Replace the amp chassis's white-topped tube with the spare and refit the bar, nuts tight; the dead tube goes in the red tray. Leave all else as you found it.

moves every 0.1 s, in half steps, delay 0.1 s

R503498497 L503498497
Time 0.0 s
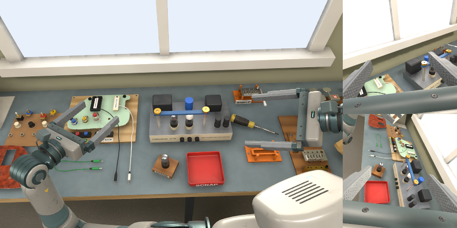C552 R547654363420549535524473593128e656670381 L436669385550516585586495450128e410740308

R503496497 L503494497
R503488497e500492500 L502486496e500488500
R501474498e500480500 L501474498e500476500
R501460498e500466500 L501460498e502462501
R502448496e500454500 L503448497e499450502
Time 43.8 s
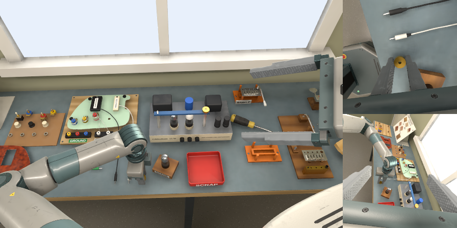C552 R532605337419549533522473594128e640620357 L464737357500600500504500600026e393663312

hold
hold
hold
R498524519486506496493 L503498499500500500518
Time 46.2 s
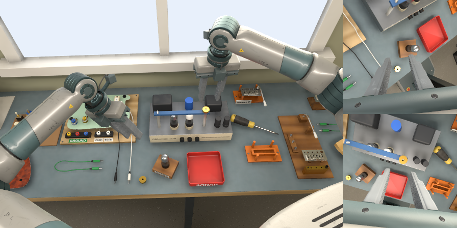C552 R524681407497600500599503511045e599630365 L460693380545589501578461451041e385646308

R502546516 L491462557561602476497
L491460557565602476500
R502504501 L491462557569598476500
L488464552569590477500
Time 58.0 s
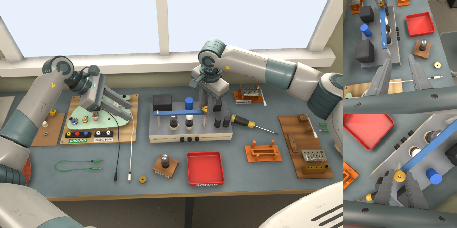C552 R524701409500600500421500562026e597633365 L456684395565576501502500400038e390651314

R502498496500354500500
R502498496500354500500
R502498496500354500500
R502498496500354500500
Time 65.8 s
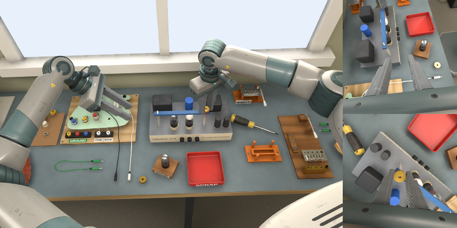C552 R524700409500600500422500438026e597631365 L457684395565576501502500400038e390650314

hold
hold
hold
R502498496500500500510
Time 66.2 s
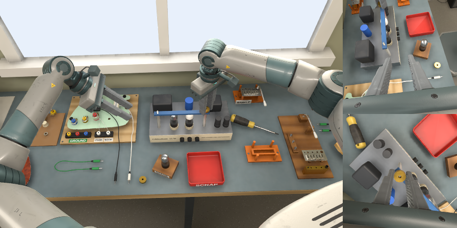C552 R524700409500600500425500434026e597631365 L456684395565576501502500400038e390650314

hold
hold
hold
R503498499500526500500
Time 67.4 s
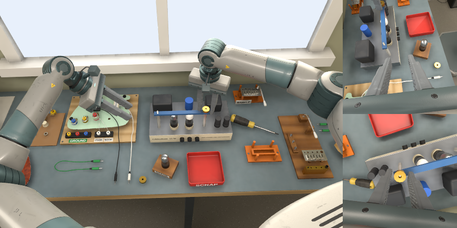C552 R524700409500600500418500557036e597633365 L456684395565576501502500400038e390650314

R502498496502644501500
R503498497500644500500
R503498497500644500500
R503498497500646500500
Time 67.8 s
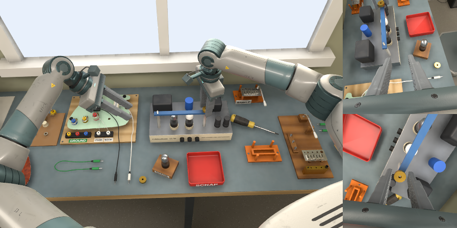C552 R524700409500600500486500599036e597635365 L456684395565576501502500400038e390650314

R502498496502646501500
R502498496502646501500
R502498496502644501500
R503498497500644500500
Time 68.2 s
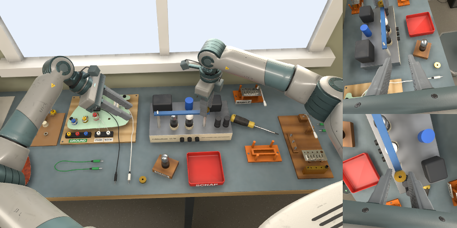C552 R524700409500600500564500577036e597637365 L456684395565576501502500400038e390650314

R503498499500644500500
R503498499500646500500
R501498498500646500500
R502498496500646500500
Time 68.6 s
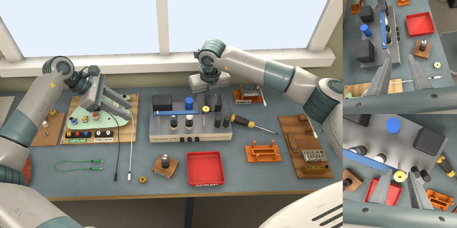C552 R524700409500600500600500505036e596638365 L456684395565576501502500400038e390650314

R502498496502644501500
R502498496502644501500
R503498497500644500500
R503498497500646500500
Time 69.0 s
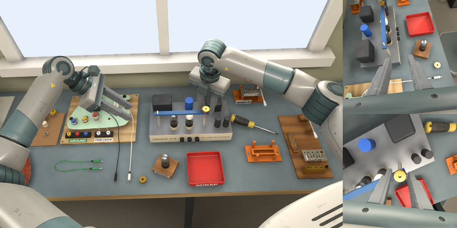C552 R524700409500600500572500430036e596641364 L456684395565576501502500400038e390650314

R503498499500646500500
R501498498500620500500
R502498496500576500500
hold
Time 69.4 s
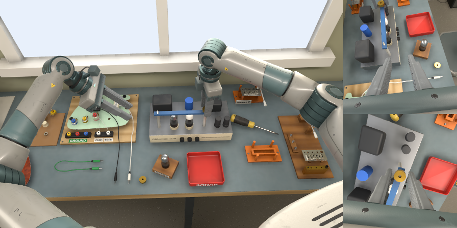C552 R523700409500600500510500400036e596643364 L456684395565576501502500400038e390650314

hold
R503498497500502500464
hold
R502498496
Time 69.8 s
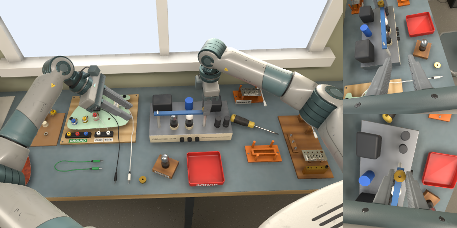C552 R524701409500600500505500400026e596643364 L456684395565576501502500400038e390650314

hold
R502498496500476500500e492506499
R502498496500432500500
R502498496500390500500
R502498496500366500500
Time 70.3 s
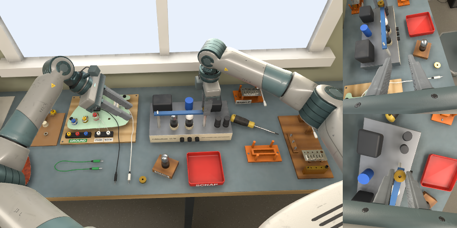C552 R524700409500600500525500403026e596643364 L456684395565576501502500400038e390650314

R502498496500358500500
R502498496500356500500
R502498496500354500500
R502498496500354500500
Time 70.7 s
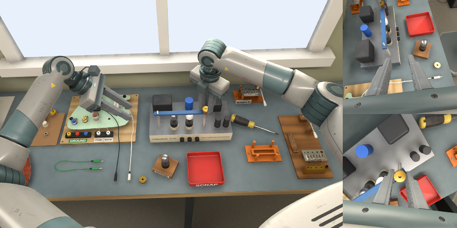C552 R524700409500600500587500451026e596640365 L457684395565576501502500400038e390650314

R502498496500354500500
R502498496500354500500
R502498496500354500500
R502498496500354500500
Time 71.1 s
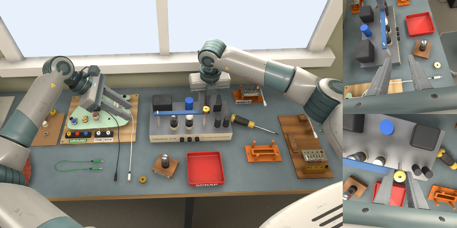C552 R524700409500600500595500531026e597637365 L457684395565576501502500400038e390650314

R502498496500354500500
R502498496500356500500
R502498496500356500500
R502498496500356500500
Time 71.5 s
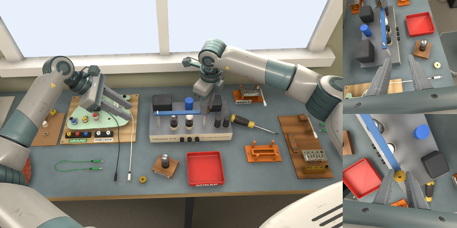C552 R524700409500600500541500591026e597635365 L457684395565576501502500400038e390650314

R502498496500354500500
R502498496500354500500
R502498496500354500500
R502498496500354500500
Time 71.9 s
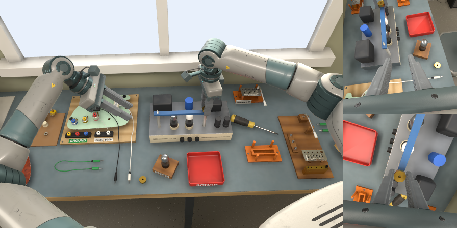C552 R524700409500600500461500592026e597633365 L457684395565576501502500400038e390650314

R502498496500354500500
R502498496500354500500
R502498496500356500500
R502498496500356500500
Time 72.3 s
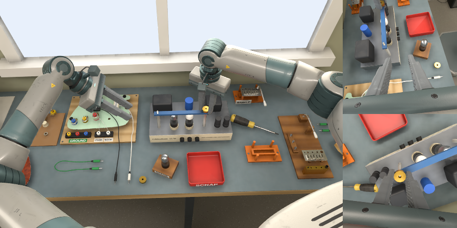C552 R524700409500600500406500533026e597632365 L456684395565576501502500400038e390650314

R502498496500356500500
R502498496500354500500
R502498496500378500500
R502498496500422500500
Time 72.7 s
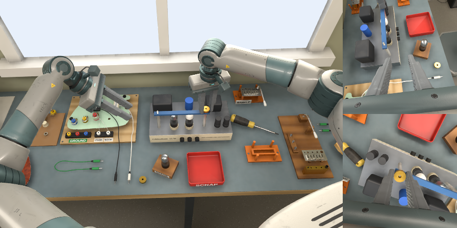C552 R524700409500600500412500453026e597631365 L456684395565576501502500400038e390650314

hold
hold
hold
hold
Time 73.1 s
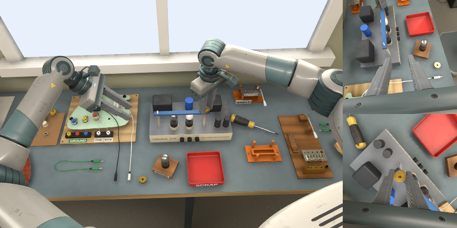C552 R524700409500600500425500434026e597631365 L456684395565576501502500400038e390650314

R502498496500500500510
hold
hold
hold
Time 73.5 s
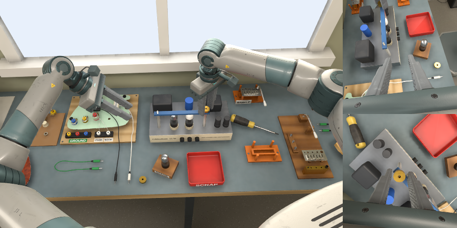C552 R523700409500600500425500434036e597631365 L456684395565576501502500400038e390650314

R503498499500508500500
R503498499500544500500
R503498497500588500500e492516499
R503498497502620501500
R503498497502634501500
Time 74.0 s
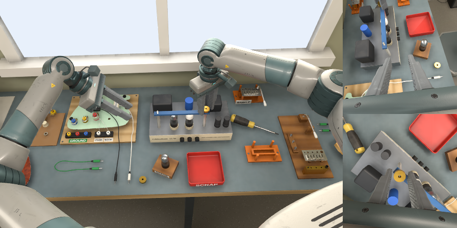C552 R524700409500600499409500458036e597632365 L456684395565576501502500400038e390650314

R503496499502638501500
R502498496500640500500
R502498496500640500500
R502498496500640500500
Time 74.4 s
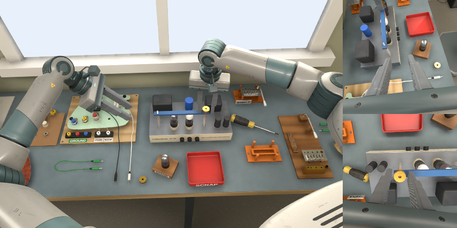C552 R524700409500600500406500534036e597633365 L456684395565576501502500400038e390650314

R503498499500640500500
R503498499502640501500
R503498499502640501500
R502498496502638501500
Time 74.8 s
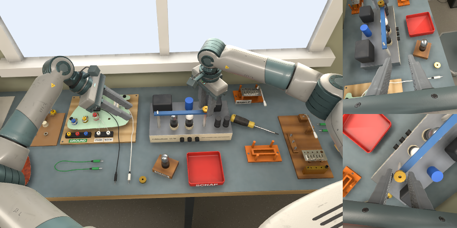C552 R524700409500600500450500587036e597634365 L456684395565576501502500400038e390650314

R502498496500638500500
R502498496500640500500
R501498498500640500500
R503498497502640501500
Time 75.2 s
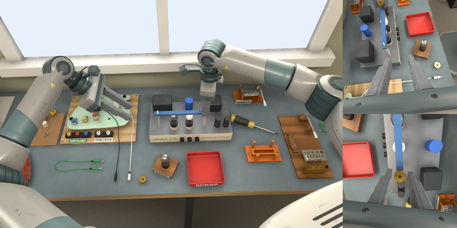C552 R524700409500600500536500593036e597636365 L456684395565576501502500400038e390650314

R503498497502640501500
R503498497502640501500
R503496499500640500500
R501498498500640500500
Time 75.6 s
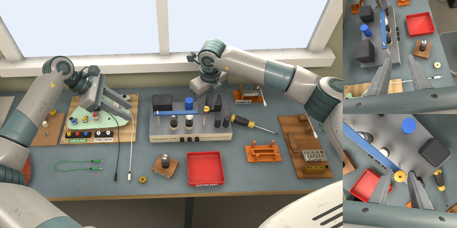C552 R524700409500600500592500539036e597638365 L456684395565576501502500400038e390650314

R502498496500638500500
R502498496500638500500
R502498496500638500500
R503498497500640500500
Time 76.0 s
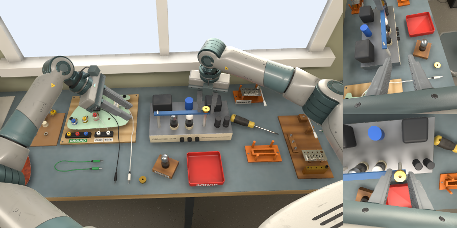C552 R524700409500600500592500462036e596639364 L456684395565576501502500400038e390650314

R502498496500640500500
R502496496500632500500
R501498498500596500500
hold
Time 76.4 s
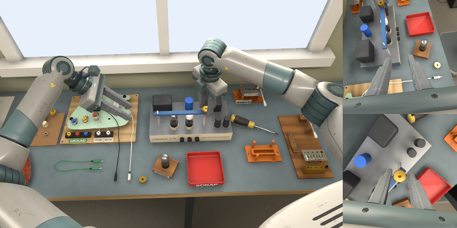C552 R524700409500600500539500408036e596641364 L456684395565576501502500400038e390650314

R503498497500520500500
R503498497500506500464
hold
hold
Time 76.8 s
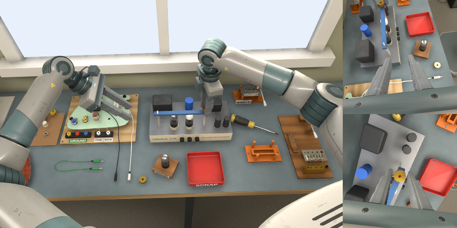C552 R524700409500600500525500403024e596642364 L456684395565576501502500400038e390650314

hold
R503498497500492500500
R503498497500454500500
R503498497500412500500
R503498497500380500500e495492502
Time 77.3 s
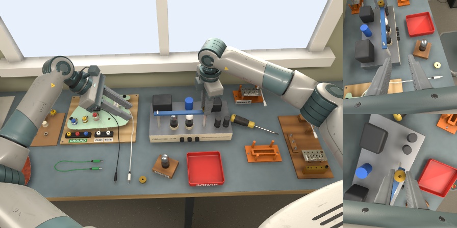C552 R524700409500600499537499407024e596641364 L456684395565576501502500400038e390650314

R503498497502366501500
R503498497502362501500
R503498497500360500500
R502498496500360500500
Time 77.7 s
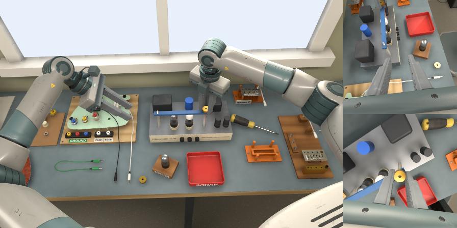C552 R524700409500600500590500457024e596639365 L456684395565576501502500400038e390651314

R502498496500360500500
R501498498500360500500
R501498498500360500500
R501498498500360500500
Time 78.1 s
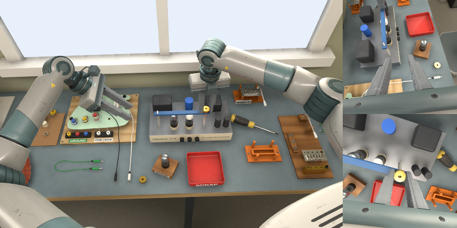C552 R524700409501600500594500535024e597637365 L457684395565576501502500400038e390651314

R502498496500362500500
R502498496499362502500
R502498496500360500500
R502498496500360500500
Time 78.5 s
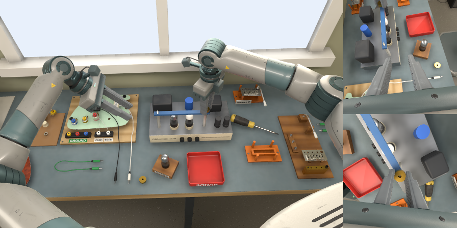C552 R524700409500600500541500591024e597635365 L457684395565576501502500400038e390651314

R502498496500360500500
R502498496500360500500
R502498496500360500500
R502498496500360500500
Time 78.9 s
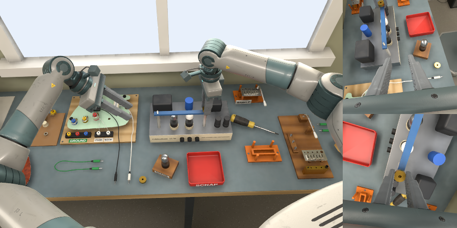C552 R524700409500600500463500593024e598633365 L457684395565576501502500400038e390651314

R502498496500360500500
R502498496498360499500
R502498496498360499500
R502498496500360500500
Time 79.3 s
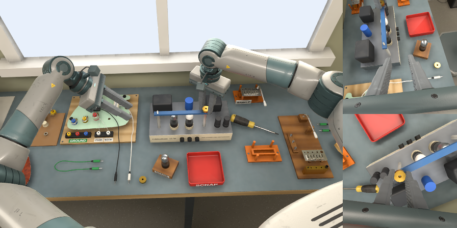C552 R524700409500600500412500548024e598632365 L456684395565576501502500400038e390651314

R502498496500360500500
R502498496500360500500
R502498496500368500500
R502494496500406500500
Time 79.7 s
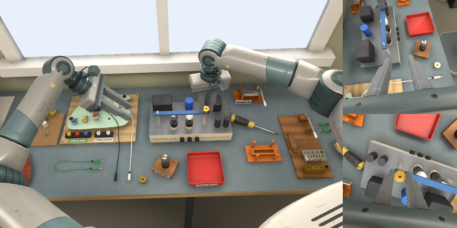C552 R524700409500600500404500470024e598631365 L456684395565576501502500400038e390651314

R502492496500448500500
hold
hold
R503496497
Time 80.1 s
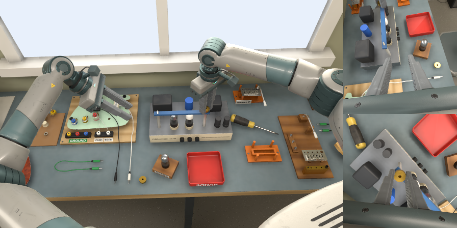C552 R523699409500600500425500434024e597630365 L456684395565576501502500400038e390651314

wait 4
R503496497
hold
hold
R504476495
R508458491
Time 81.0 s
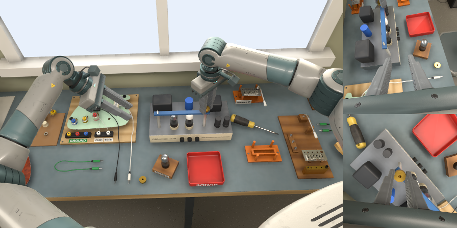C552 R524699409500600500425500434024e598630365 L456684395565576501502500400038e390651314

R522454468500502500500
R537470444500506500500e551498498
R556490417500508500500 Le505504504
R567506401498510499500
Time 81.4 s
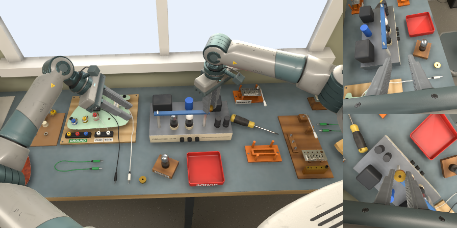C552 R528693402500600500423500436024e606628365 L456684395565576501502500400038e390650314

R574526395498512499500
R574544399498512499500
R570570410498512499500
R565592426498512499500
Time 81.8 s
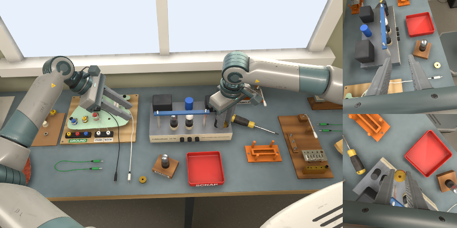C552 R540699386500600501419501441024e622634362 L457684395565576501502500400038e390651314

R556606441497512501500
R550612454497510501500
R539604465500508500500
R531590474
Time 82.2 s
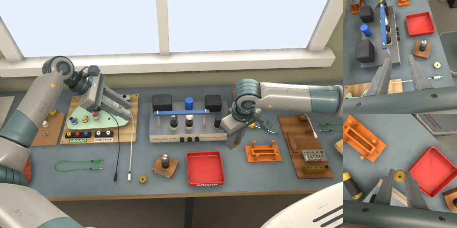C552 R548715379500600500416500446024e630642359 L456684395565576501502500400038e390651314

R521574483500504500500
R511562490
R507558494
R504556495
